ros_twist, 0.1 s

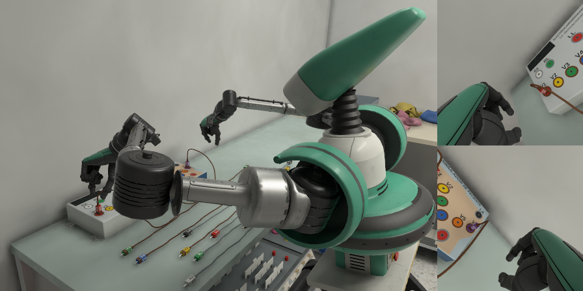R 643 -283 958, 3 -35 -94, 100 -2 4, 11, tips 15 28 125, 16 65 126, 7 44 75, -10 40 66, -21 39 59. L 620 270 967, -1 34 -94, -99 -11 -3, 11, tips 15 -28 124, 15 -66 125, 6 -43 74, -10 -40 66, -21 -39 60. Base. Camera -139 794 1419, 54 -77 -34, -82 -58 2

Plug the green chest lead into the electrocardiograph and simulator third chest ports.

right_twist: {linear: {x: -0.130, y: -0.244, z: 0.035}, angular: {x: -0.86, y: 0.09, z: 0.17}}
right_gripper: {position: 0.011}
right_thumb: {thumb_x: 0.000, thumb_y: 0.000, thumb_z: 0.000}
right_index: {index_x: 0.000, index_y: 0.000, index_z: 0.000}
right_middle: {middle_x: 0.000, middle_y: 0.000, middle_z: 0.000}
right_ring: {ring_x: 0.000, ring_y: 0.000, ring_z: 0.000}
right_little: {little_x: 0.000, little_y: 0.000, little_z: 0.000}
left_twist: {linear: {x: -0.070, y: 0.024, z: 0.020}, angular: {x: 0.90, y: 0.12, z: -0.08}}
left_gripper: {position: 0.011}
left_thumb: {thumb_x: 0.000, thumb_y: 0.000, thumb_z: 0.000}
left_index: {index_x: 0.000, index_y: 0.000, index_z: 0.000}
left_middle: {middle_x: 0.000, middle_y: 0.000, middle_z: 0.000}
left_ring: {ring_x: 0.000, ring_y: 0.000, ring_z: 0.000}
left_little: {little_x: 0.000, little_y: 0.000, little_z: 0.000}
cmd_vel: {linear: {x: 0.000, y: 0.000}, angular: {z: 0.00}}
